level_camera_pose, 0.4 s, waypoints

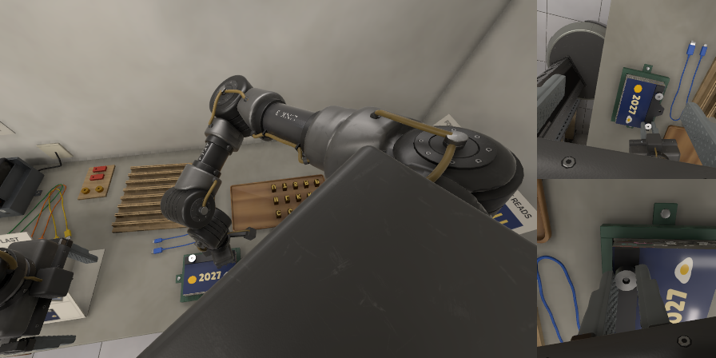R -127 672 186, 0 100 0, 38 0 -93, 19. L -319 416 46, 0 100 0, -14 0 99, 110. Base. Head -44 56. Camera 734, 0 83 56, 100 0 0
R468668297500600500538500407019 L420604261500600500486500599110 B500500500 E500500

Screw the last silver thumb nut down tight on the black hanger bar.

R468668296500600500474500403030
